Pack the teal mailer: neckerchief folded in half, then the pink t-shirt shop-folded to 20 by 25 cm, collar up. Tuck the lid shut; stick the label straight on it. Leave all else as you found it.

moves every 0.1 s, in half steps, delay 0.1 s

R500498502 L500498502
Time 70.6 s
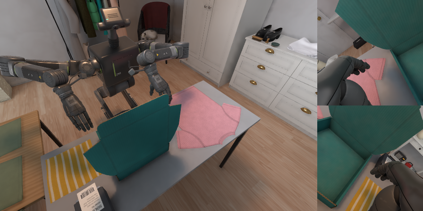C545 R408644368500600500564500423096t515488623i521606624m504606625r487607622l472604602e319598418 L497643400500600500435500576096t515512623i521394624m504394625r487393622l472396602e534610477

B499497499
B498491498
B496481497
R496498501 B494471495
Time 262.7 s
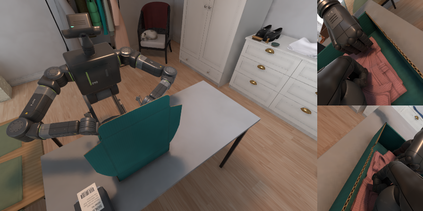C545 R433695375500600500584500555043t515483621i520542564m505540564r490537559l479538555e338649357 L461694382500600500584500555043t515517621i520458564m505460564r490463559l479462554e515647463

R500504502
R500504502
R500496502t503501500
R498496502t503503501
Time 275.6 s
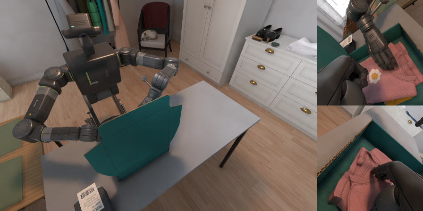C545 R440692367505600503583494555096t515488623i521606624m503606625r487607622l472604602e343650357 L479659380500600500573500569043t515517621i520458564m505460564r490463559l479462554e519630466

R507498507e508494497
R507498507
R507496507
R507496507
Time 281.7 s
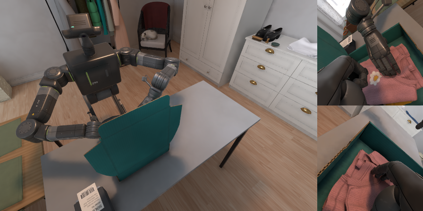C545 R446690371505600503584494554096t516492623i521606624m504606626r487607622l472604602e348649356 L479659380500600500573500569043t515517621i520458564m505460564r490463559l479462554e519630466

R496460499t500496500
R496454498
R493450493498502500500
R490450487498502502500
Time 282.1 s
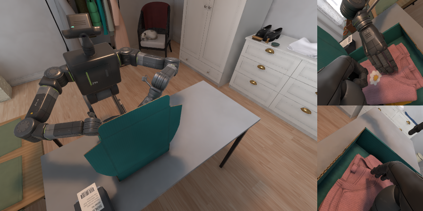C545 R445683370505600503584494554096t515488623i521606624m504606626r487607622l472604602e347645356 L479659380500600500573500569043t515517621i520458564m505460564r490463559l479462554e519630466

R486448480498504502500
R483448476499506504500e493468495
R483450476499508504500e491466495
R483452472498510504500
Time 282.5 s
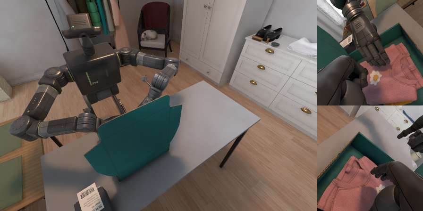C545 R442673366503600502586496552096t516488623i521606624m504606626r487607622l472604602e346639355 L479658380500600500573500569043t515517621i520458564m505460564r490463559l479462554e519630466

R486456470498510502500
R486458468498510502500
R486462470500510502500
R487466472500510502500
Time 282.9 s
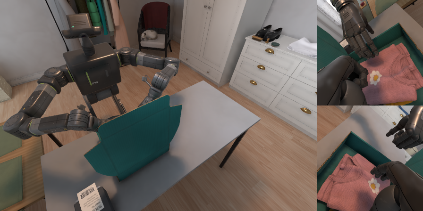C545 R440664359502600500589498546096t516488623i521606624m504606626r487607622l472604602e344635354 L479659380500600500573500569043t515517621i520458564m505460564r490463559l479462554e519630466

R489470474500508502500
R491476479498506502500
R494482483498506502500
hold
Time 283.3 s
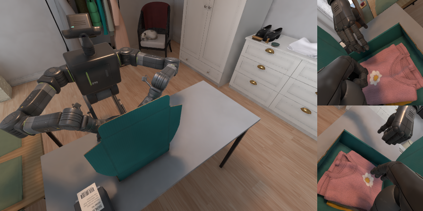C545 R438659354501600500591499541096t516488623i521606624m504606626r487607622l472604602e343633354 L479659380500600500573500569043t515517621i520458564m505460564r490463559l479462554e519630466

hold
hold
hold
R498498502
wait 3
